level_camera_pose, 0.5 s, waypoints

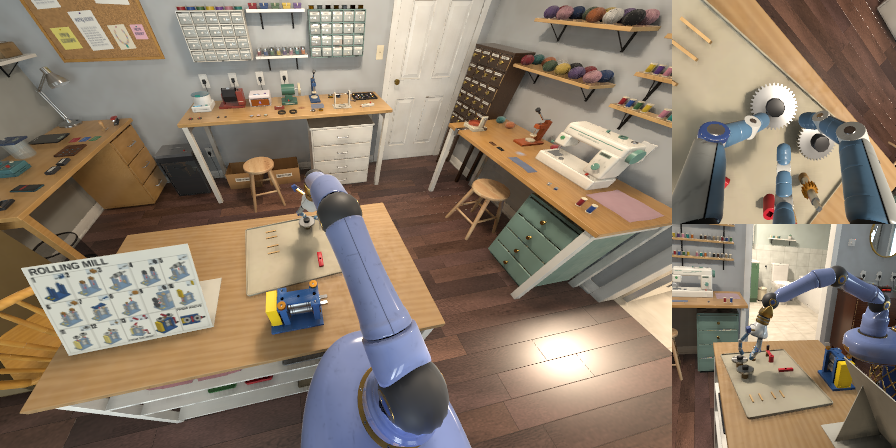R -112 679 726, -16 93 33, 89 0 46, 40, tips 0 -28 147, 24 14 146, -24 14 146. Base. Camera 784, 0 72 70, 100 0 0
R472670431484593533589500546040t500500500i500500500m500500500 B500500500

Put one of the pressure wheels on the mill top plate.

R472670432483593533589499546038t500487500i494497501m507496501
